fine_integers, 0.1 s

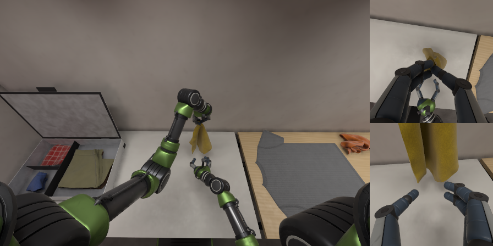R 458 -94 183, 83 -1 -56, 1 -100 3, 50, tips 0 -34 145, 12 33 146, -12 33 147. L 597 -86 394, 21 1 -98, 3 -100 0, 0, tips 0 8 145, 12 -5 147, -12 -5 146. Base. Head 0 52. Camera 108 -1 1003, 62 0 -79, 0 -100 0
45783,-9445,18287,27571,361,14652,4996,0,-3422,14544,1152,3299,14649,-1151,3268,14662,59707,-8626,39353,-31214,-541,-3298,0,0,778,14488,1152,-450,14685,-1152,-465,14574,0,0,0,15,9059

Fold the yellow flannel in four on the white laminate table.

47192,-6994,17974,26964,451,15826,5012,0,-3434,14541,1152,3309,14642,-1151,3278,14655,60698,-9317,39640,-31228,-534,-3344,0,0,-778,13717,1151,842,14055,-1152,505,14080,-8,0,0,24,9064
